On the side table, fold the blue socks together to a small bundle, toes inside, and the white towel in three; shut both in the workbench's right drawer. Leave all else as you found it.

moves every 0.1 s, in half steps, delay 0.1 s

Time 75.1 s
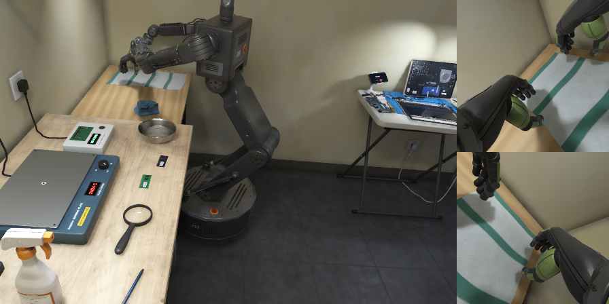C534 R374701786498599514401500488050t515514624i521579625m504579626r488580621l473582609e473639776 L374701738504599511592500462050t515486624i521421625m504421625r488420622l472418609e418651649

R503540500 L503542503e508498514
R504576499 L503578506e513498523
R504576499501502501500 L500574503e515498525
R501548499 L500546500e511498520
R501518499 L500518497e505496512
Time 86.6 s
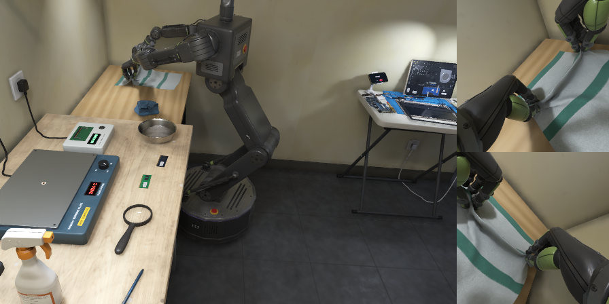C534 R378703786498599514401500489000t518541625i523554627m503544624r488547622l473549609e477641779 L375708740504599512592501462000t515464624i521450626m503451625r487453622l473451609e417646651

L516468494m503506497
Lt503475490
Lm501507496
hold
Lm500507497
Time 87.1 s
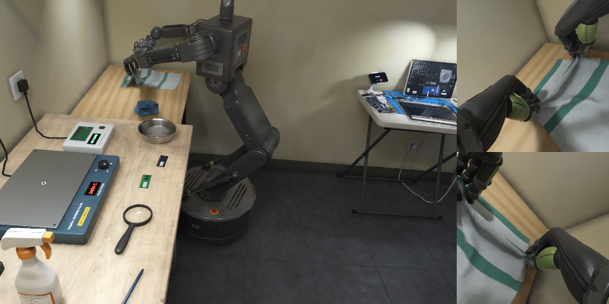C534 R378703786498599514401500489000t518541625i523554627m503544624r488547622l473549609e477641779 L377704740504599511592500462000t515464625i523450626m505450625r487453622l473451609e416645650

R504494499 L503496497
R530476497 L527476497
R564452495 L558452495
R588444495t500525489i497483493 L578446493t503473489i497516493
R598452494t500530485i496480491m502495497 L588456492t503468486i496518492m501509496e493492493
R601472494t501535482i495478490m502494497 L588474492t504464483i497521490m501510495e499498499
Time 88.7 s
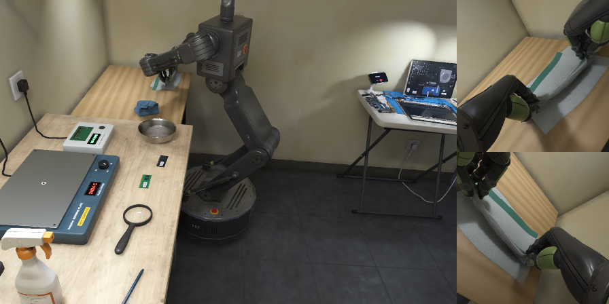C534 R435710784498599514401499489000t518543624i522555627m504544624r488547622l473549609e528632794 L428711737504599511592500462000t515463625i521449626m504450626r487453622l473451609e424659650

R511516498t499504496i499500499m500511501r500508500l498512501 Lt501495497i500496499m500493499r500492500l498490501e510512502
Rt498487500i499510499m500518502r499518500l499518501 Lt500508499i499490499m500487500r499483501l499483501
Rt497481501i500514499m500516501r500515500l500516500 Lt500511500i499483500m500486500r500487500l500481500
Rt497479502i500512498m501519502r501509500 L501498499t500513501i499484499m500487500r501491499l501489499
Rt499490501i500505499m501509501r501506500l501505499 Lt500506501i500492500m500493500r501493500l501495499
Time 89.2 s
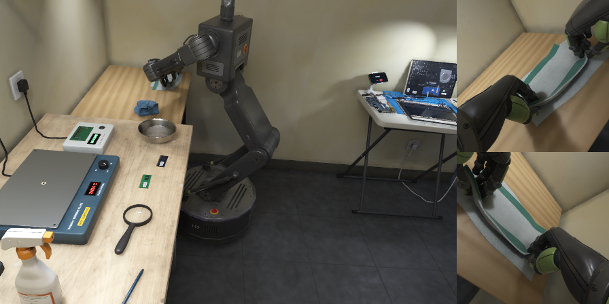C534 R437714784498599514401500489017t515531624i521566626m503561624r487563622l472567610e528633794 L430715737504599511592500462019t515470624i521437625m504437625r487438622l472432610e425661649

Rt500498500 Lm500497500r500495500
R502496496i500498500 L503496497
R519488496m500499500 L517488498r500499500
R537476499t500501500 L535478497i500501500
R537452499 L538452497
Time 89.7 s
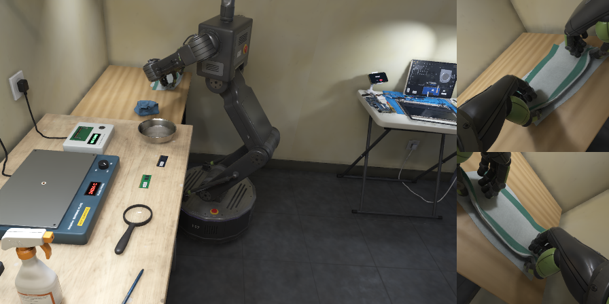C534 R439713784498599514401500489027t515526624i521567625m504568626r488568622l472570609e532630794 L432713737505599511592500462027t515474625i521432625m504432625r487432622l472430609e426661650

R527430497t500497500i500504500m500504500r500504500l500504500 L526428495t500503499i500497500m500497500r500496500l500496500
R509422495499502501500t500488500i500512500m500512500r500512500l500511500 L502422479500500503500t500508499i500492500m500492500r500492500l500492500e477470499
R497428491498504504500 L479430457500502506500t500507500
R489444488498506507500l500508500 L460444436501502507500
R485458487497508508500 L451460420501500507500
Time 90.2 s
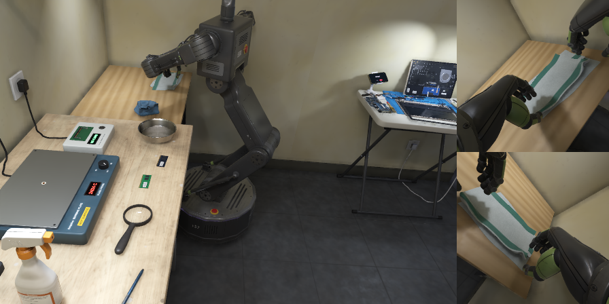C534 R443695783496599513400497491047t515516624i521578625m504578626r488579622l472580609e539623794 L434696731502599512592503461041t515481624i521426625m504425625r487425622l472423609e419655646

R483466488497508508500 L447468413500500508500e458480422
R483468488498508510500 L447468413501502510500e461474416
R485468487498510510500 L445468414501502510500e466472414
R484468485497510511500 L445468414501500510500e474474410
R482468487497508511500 L445468414501500510500e478472403
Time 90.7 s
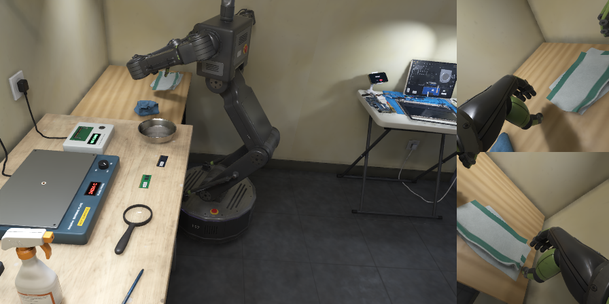C534 R438687780488599512401488500050t515514624i521579625m504579626r488580622l472582609e539623794 L419687709493599513591511461042t515482625i521425625m504424625r487424622l472422609e409649622

R484468485498508510500 L445468414501500510500e485470402
R485468487497510508500 L445470414500500508500e494468399
R483468488497510508500 L445468414501502510500e504466398
R483468488498508510500 L445468414501502510500e513466393
R485468487498508510500 L444468413501500510500e521464393
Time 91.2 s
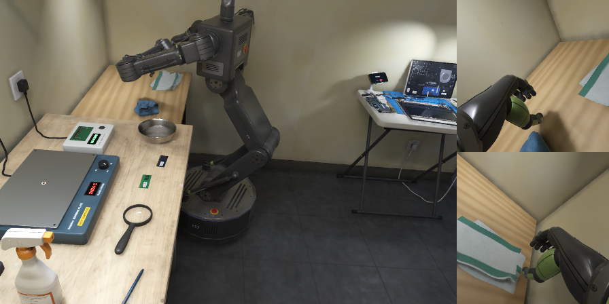C534 R433679777480597510403479509050t515514624i521579625m504579626r488580622l472582609e537623794 L403679686484598514589520460042t515482625i521425625m504424625r487424622l472422609e408641593

R484466485498508510500 L444468413501500510500e531462395
R484468485498508510500 L447468413501500510500e539462395
R482468487498510510500 L447468413501500510500e548462401
R483470488498510510500 L445468414501500510500e555462406
R483468488497508511500 L445468414501502510500e561464416
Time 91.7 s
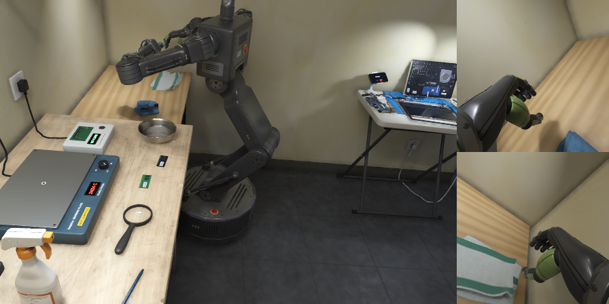C534 R428670773472595510406471517050t515514624i521579625m504579626r488580622l472582609e534624795 L388671663475596515587529460042t515482625i521425625m504424625r487424622l472422609e420630566

R485468487497508511500 L445470414501502510500e564462425
R485468487498510510500 L445470414501500510500
R483470488497508508500 L446468419501500510500
R489478491498506507500 L464478443501500507500
R497492497 L487490477
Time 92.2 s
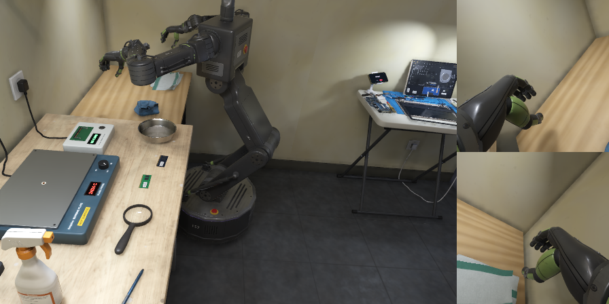C534 R423663770464593510411463525050t515514624i521579625m504579626r488580622l472582609e530626795 L373663641467593516584536459042t515482625i521425625m504424625r487424622l472422609e435622550

R500498500500500500500
R501500501
hold
hold
hold
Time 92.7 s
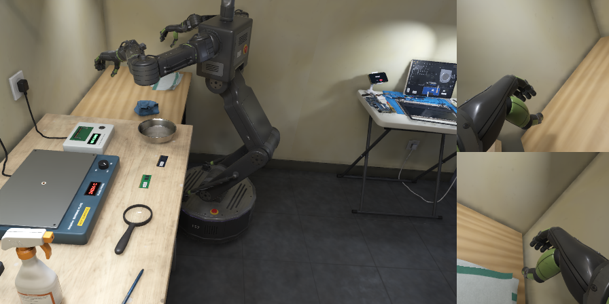C534 R423662770464593510411463525050t515514624i521579625m504579626r488580622l472582609e530626795 L372662640467593516583537459042t515482625i521425625m504424625r487424622l472422609e436622550

R503498500
L501498501
hold
L503498500
hold
R503498500
B498501500
B492505501
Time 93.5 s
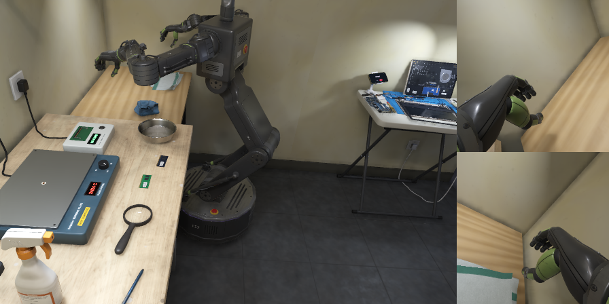C534 R423662771464593510411463525050t515514624i521579625m504579626r488580622l472582609e530626795 L372662640467593516583537459042t515482625i521425625m504424625r487424622l472422609e436622550

B483510503
B473516504
B463522505
B454527506
L503498494 B449530507
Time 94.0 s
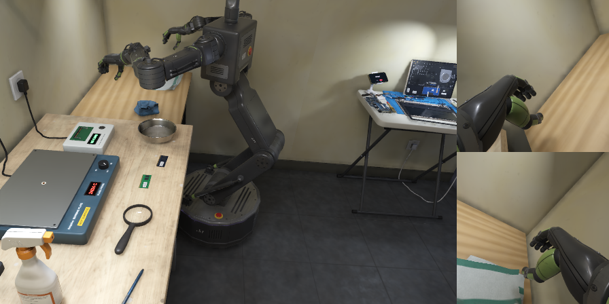C534 R431663757464593510410463524050t515514624i521579625m504579626r488580622l472582609e540625781 L382662626466593515584537460042t515482625i521425625m504424625r487424622l472422609e450622534

B445533508
B445533508
B445533507
B446532507
B450529507
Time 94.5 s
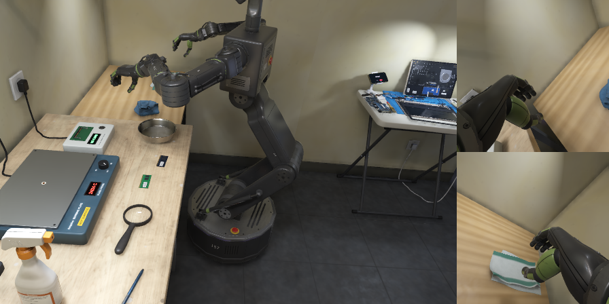C534 R450662728464593509410463522050t515514624i521579625m504579626r488580622l472582609e558626754 L405662595466593515585537463042t515482625i521425625m504424625r487424622l472422609e474622505

B457525506
B464521505
L497500506500500500500 B472516504
B483510503
B493505501
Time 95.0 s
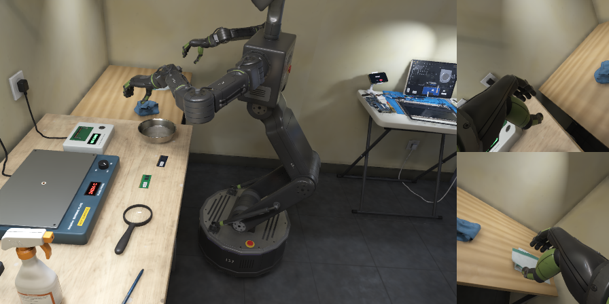C534 R464662708463593508410462520050t515514624i521579625m504579626r488580622l472582609e569626739 L421662574465593515586538465042t515482625i521425625m504424625r487424622l472422609e490622489

B496504501
B492507501
B485512503
B477518505
B471524506
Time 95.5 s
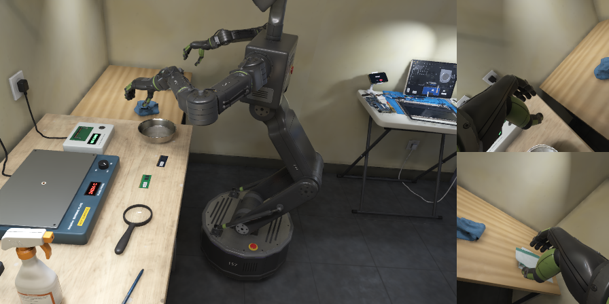C534 R465663703464593507409463519050t515514624i521579625m504579626r488580622l472582609e573625733 L424663570466593514586537465042t515482625i521425625m504424625r487424622l472422609e496622481

B465529507
B460533508
B456535509
B452538509
B449541510
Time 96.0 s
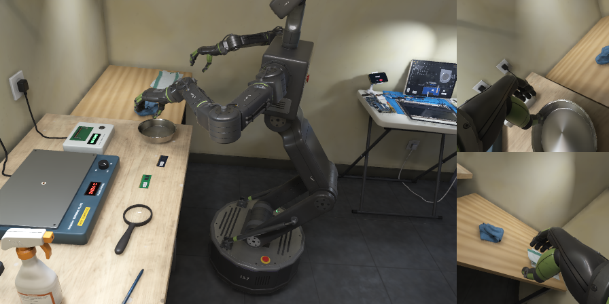C534 R478662677463593507409463517050t515514624i521579625m504579626r488580622l472582609e584626710 L440662542465593513587537468042t515482625i521425625m504424625r487424622l472422609e515622456

B447543511
B445544511
B444544511
B445544511
L501498501 B447543511
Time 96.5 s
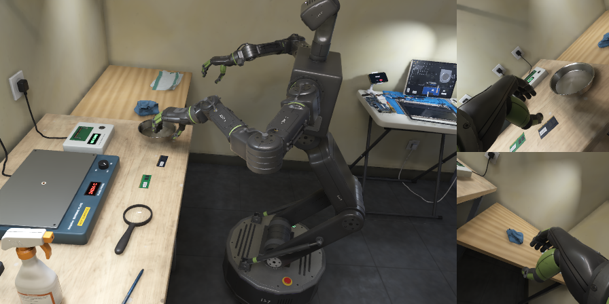C534 R496662643463593505408463513050t515514624i521579625m504579626r488580622l472582609e601626679 L464662506464593512588537471042t515482625i521425625m504424625r487424622l472422609e542622423

B448542511
B451540510
B453538509
B458534508
B463530508
